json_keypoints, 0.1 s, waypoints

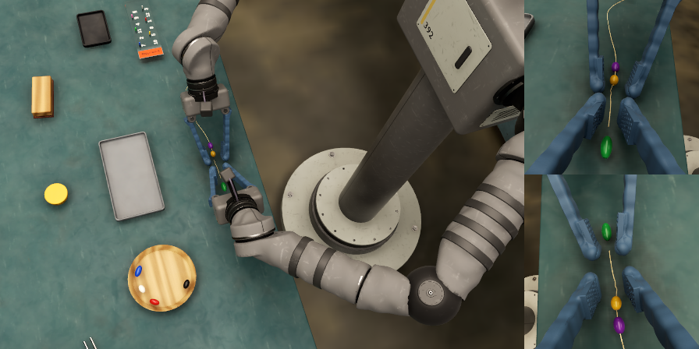R 556 -30 21, 1 63 -78, 100 -2 0, 24. L 559 17 30, -1 -81 -59, -100 2 0, 14. Camera 752 478 1203, -22 -34 -92, -94 33 10
{"right": {"points": [555.0, -106.0, 114.7, 534.0, -30.0, 21.5, 578.4, -30.9, 21.4]}, "left": {"points": [560.7, 113.5, 100.3, 541.9, 16.8, 29.7, 576.1, 16.2, 29.8]}}

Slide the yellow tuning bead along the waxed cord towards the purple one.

{"right": {"points": [555.3, -86.5, 122.8, 534.8, -21.8, 21.4, 579.2, -22.8, 21.5]}, "left": {"points": [578.3, 128.8, 120.4, 555.2, 32.6, 49.7, 595.1, 31.2, 49.8]}}
